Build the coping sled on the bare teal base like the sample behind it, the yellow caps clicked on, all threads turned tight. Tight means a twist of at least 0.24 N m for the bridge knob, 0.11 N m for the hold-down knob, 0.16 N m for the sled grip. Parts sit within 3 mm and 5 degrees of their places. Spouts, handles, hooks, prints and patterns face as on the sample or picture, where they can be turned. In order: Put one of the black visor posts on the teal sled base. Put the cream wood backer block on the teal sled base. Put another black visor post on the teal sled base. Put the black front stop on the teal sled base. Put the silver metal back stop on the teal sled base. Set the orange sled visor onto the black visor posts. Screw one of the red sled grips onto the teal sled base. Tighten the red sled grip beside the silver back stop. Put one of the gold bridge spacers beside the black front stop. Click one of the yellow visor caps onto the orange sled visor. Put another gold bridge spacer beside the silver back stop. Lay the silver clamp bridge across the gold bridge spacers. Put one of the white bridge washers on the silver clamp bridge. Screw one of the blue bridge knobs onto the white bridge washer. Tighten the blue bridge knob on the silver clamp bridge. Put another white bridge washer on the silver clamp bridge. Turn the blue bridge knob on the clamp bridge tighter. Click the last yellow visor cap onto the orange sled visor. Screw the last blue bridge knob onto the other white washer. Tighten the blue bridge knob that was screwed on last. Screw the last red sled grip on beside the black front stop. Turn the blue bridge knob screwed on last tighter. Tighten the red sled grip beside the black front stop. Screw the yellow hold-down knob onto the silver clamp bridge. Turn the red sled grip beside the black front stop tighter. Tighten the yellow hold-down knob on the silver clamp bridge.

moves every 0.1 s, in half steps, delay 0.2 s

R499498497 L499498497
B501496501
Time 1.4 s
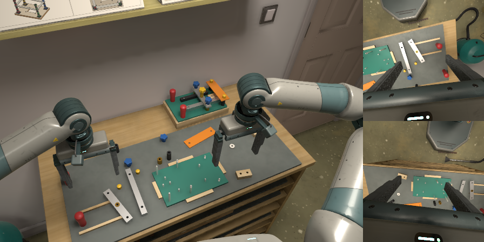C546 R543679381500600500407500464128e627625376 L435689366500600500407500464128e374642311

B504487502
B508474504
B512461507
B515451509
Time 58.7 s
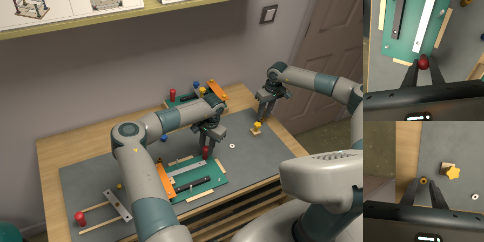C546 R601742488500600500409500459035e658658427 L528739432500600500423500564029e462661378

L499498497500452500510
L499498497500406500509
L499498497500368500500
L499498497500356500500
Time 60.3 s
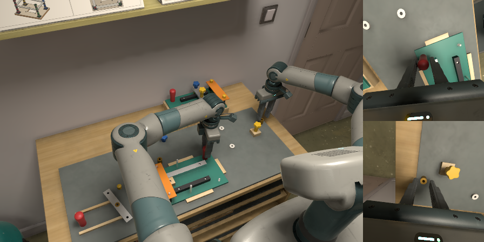C546 R601742488500600500409500459035e658657427 L528739432500600500541500409038e463663378

L499496497500350500500
L499496497501350498500
L499498497501348498500
L499500497500348500500
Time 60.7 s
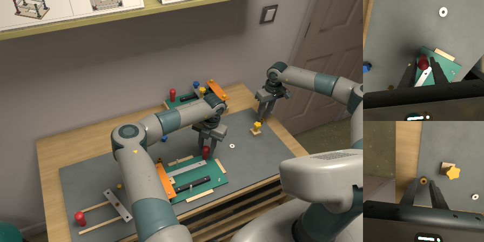C546 R601742488500600500409500459035e658658427 L528739432500600500595500470038e462663378

L499498497500350500500
L499498497500350500500
L499498497500350500500
L499498497500350500500
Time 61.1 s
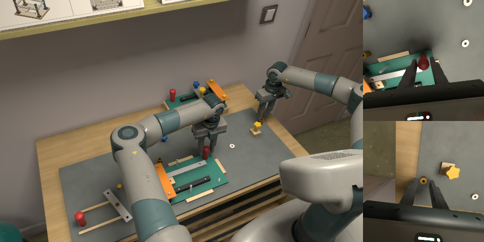C546 R601742488500600500409500459035e658658427 L528739432500600500586500551038e462665378

L499498497500350500500e505500503
L499498497500350500500
L499498497500350500500
L499496497500382500500
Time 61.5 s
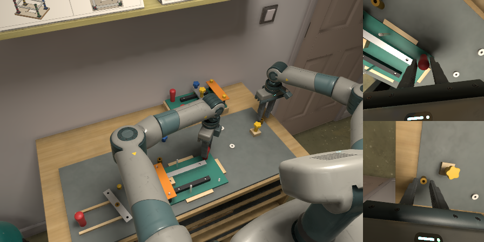C546 R601742488500600500409500459035e658658427 L528739432500600500529500596038e462665378

L499496497500430500486
L499498497500502500500
L499498497500568500500
L499498497500616500500
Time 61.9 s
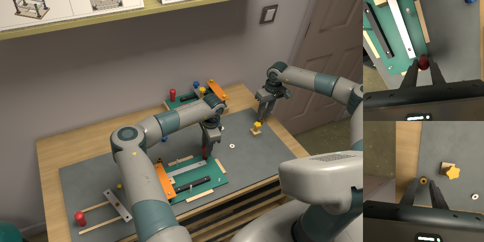C546 R601742488500600500409500459035e658659427 L528739432500600500472500596029e462665378

L499498497500640500494
L499498497500648500500
L499498497500650500500
L499498497500650500500
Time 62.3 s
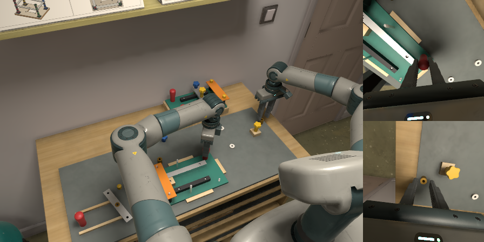C546 R601742488500600500409500459035e658659427 L528739432500600500540500592029e462665378

L499498497500650500500
L499498497500650500500
L499498497500650500500
L499498497500650500500
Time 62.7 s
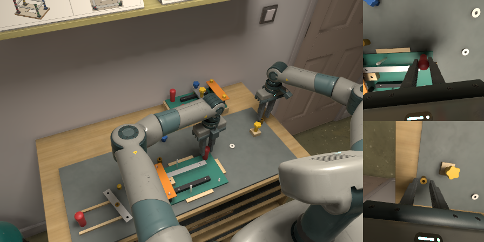C546 R601742488500600500409500459035e658659427 L528739432500600500595500532029e462664378

L499498497500652500500
L499498497500646500500
L499498497500464500500
L499498497500418500504
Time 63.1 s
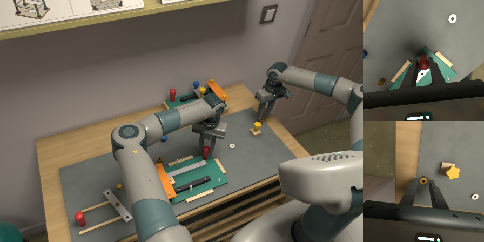C546 R601742488500600500409500459035e658659427 L528739432500600500588500453030e463663378

hold
L499498497500426500504
hold
R499504497 L499498497500508500500
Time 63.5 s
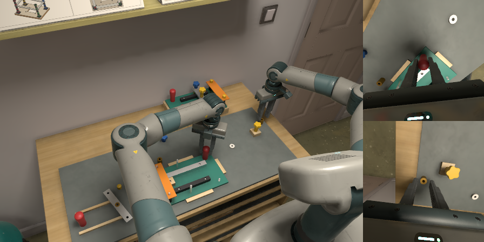C546 R601742488500600500409500459035e658659427 L528739432500600500599500483029e463664378

R499516497 L499498497501552498500
R499528497 L499498497501588498500
R499532497 L499498497501612498500
R499530497 L499498497501604498500
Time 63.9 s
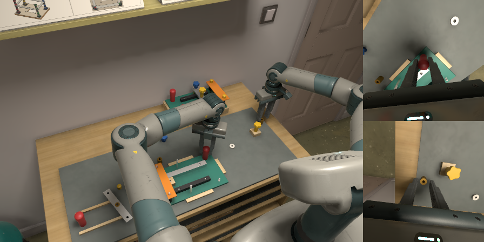C546 R600744488500600500409500459035e658660427 L528739432500600500594500465029e463663378

R499522497 L499498497501570498500
R499512497
R499504497 L499498497500518500500
R499500497500500500479
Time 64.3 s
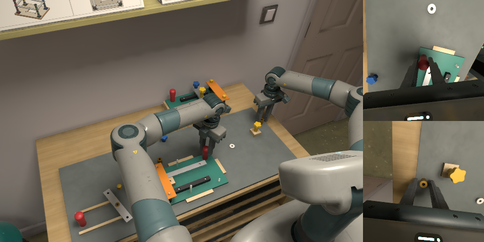C546 R601749488500600500409500459035e657662427 L528739432501600500572500430029e462663378

R499500497
hold
hold
R499500497500500500494
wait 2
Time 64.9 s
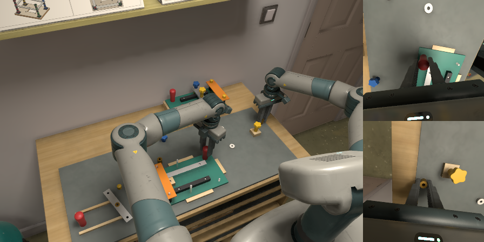C546 R601749488500600500409500459020e657662427 L528739432500600500569500427029e462663378

R499482497 L499498497502504501510
R499460494 L499494497502504501509
R488422485 L498480496
R474394470 L498458496500502500500
R449390442 L496418495
R425406417 L486390491
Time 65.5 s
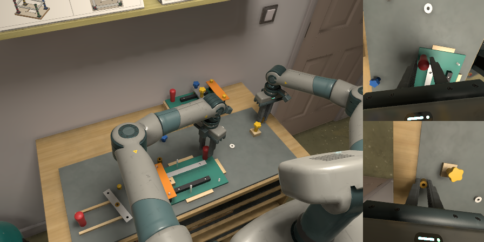C546 R600742488500600500409500459020e659658427 L528738432500600500568500427038e462662378

R407432396e481466507 L449394475
R397454386e468474513 L410418460500500500493
R391470380e459482517 L373458446
R389480376e447488521 L356488440
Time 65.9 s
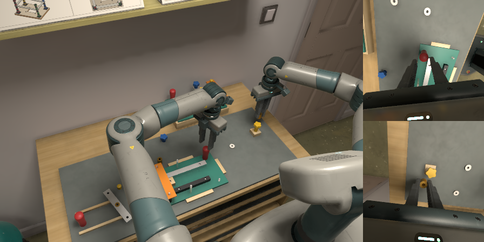C546 R588728475500600501409500459020e658652427 L524722430500600500568500426031e456652375

R389486376e441492522 L349508436
R391490377e428490523 L347518435
R391490377 L350524434
R389490376 L350530434e399518398
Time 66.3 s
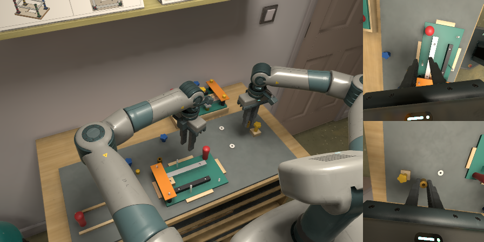C546 R570725456501600500409501459020e649650431 L501720421500600501568500426031e436652362

R389490376 L354540436
R389490376 L360556438
R391492377 L376578445
R391490377 L398594455
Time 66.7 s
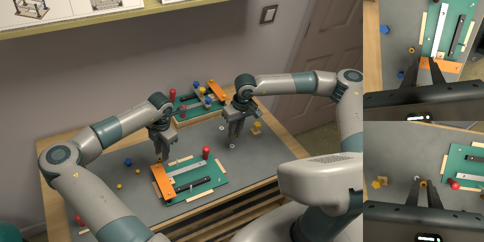C546 R554724439500600500409500459020e638648434 L480724413500600501568500426031e423655349

R391492377 L432590469
R393490378e356488499 L462574481
R393490378 L484544492
R394492379
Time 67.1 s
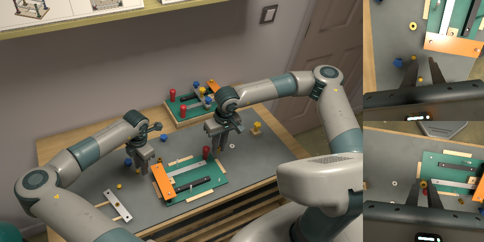C546 R534723417501600500409501459020e613647436 L461740405500600500568500426031e413664335

R400506385 L501506498
R413520398
R440534429
R470542462
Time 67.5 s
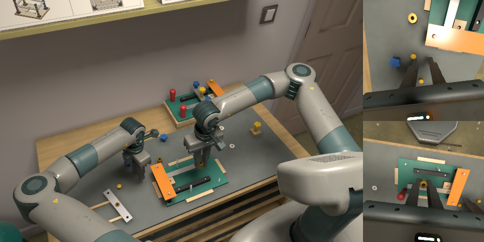C546 R516723398501600500409501459020e590646434 L460744405500600500568500426031e413665335

R492534486
hold
hold
hold
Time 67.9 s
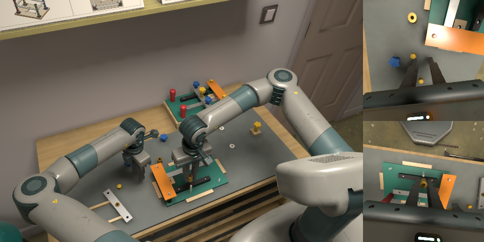C546 R510728392501600500409500459020e584650433 L460744405500600500568500426031e413665335

R501498498
hold
hold
hold
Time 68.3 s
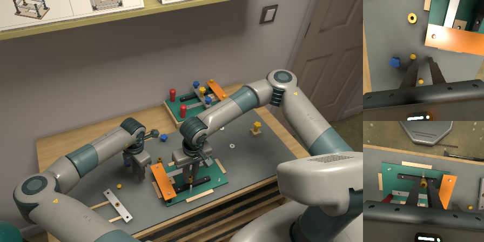C546 R510729392500600500409500459020e584651433 L460744405500600500568500426031e413665335

R504498500 L504498500
R506498502
hold
hold
hold
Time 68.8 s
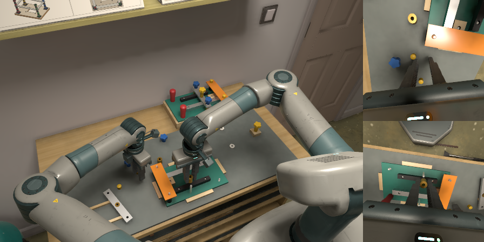C546 R511729392500600500409500459020e584651433 L460744405500600500568500426031e413665335

hold
R507504488 L498496515
R512512481 L492496531
R512520481 L489496543
R507524488e494512498 L488500545
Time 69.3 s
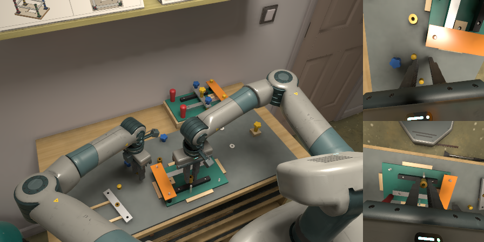C546 R511730391500600500409500459020e584651433 L460744407500600500568500426031e414665336

R504526493 L491510532500500500500
R502528497 L495520518
R501528498 L500526504
R503526499 L500526500
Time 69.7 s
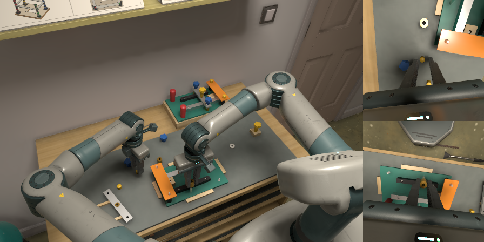C546 R512734390500600500409500459020e584653433 L458745413500600500568500426031e416666340

R503518499 L501520498
L503514499
R503502499502500501500 L503506499
L501502498500500500469
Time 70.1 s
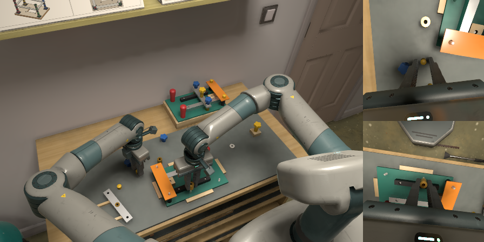C546 R512738390500600500409500459020e583656433 L458749413500600500568500426031e416668340

L501500498
L501500498
hold
hold
R501514498
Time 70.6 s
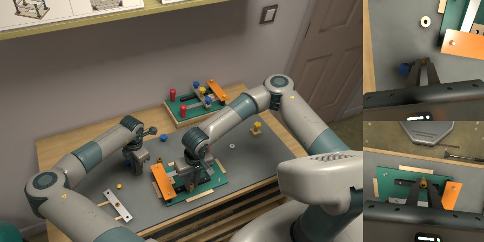C546 R512738390500600500409500459020e583656433 L458750413500600500568500426016e416668340

R501528498
R501542498
R501544498
R503536499
R503524499
